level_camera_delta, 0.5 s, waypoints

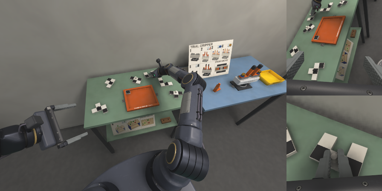R 66 697 803, -57 63 53, 68 0 73, 12. L -249 412 209, 52 59 62, 44 43 -79, 110. Camera 1528, 0 78 62, 100 0 0

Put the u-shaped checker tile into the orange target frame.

R478445462500524500488 L500500500500500500500
